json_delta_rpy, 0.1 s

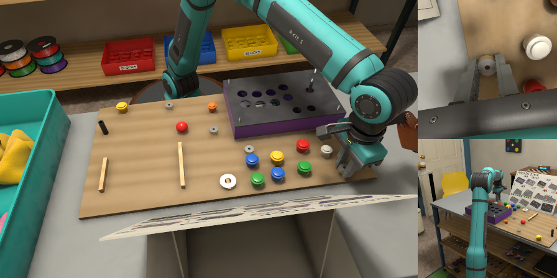R 851 132 33, 0 0 -100, -98 20 0, 22. Camera 1074 -308 610, -61 25 -75, 45 89 -6

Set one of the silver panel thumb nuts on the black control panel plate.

{"arm": {"position": {"x": -9.4, "y": 6.5, "z": 9.0}, "rotation": {"roll": 0.2, "pitch": 0.0, "yaw": 8.6}, "grip": 0.10}}
